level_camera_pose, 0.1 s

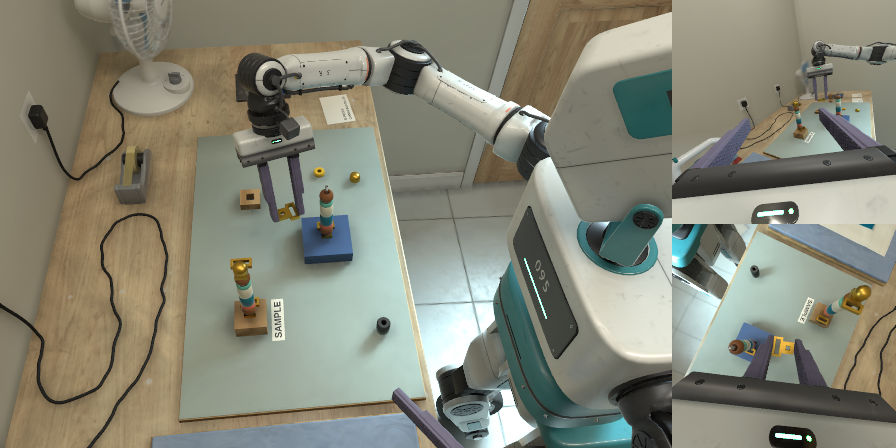R -80 829 654, 12 94 -32, -93 -1 -37, 38. L 41 723 217, -64 7 76, 77 6 64, 128. Base. Camera 1015, 1 80 60, 100 -1 0
R480707413512594468407499463038 L510681304436507576577506564128 B500500500

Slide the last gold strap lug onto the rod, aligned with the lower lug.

R482703416517594470414499449028
